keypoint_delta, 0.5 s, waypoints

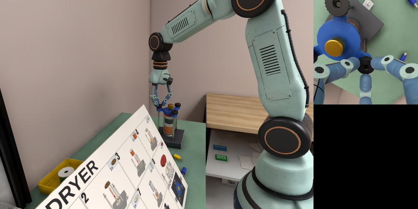R 17 267 752, 0 100 0, -99 0 10, 20, tips 0 -18 147, 16 8 146, -15 9 146. Base. Camera 448, 1 35 94, 100 -3 0

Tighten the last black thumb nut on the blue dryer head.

R499503500473501462528501539t500500500i499503501m498501502 B500500500
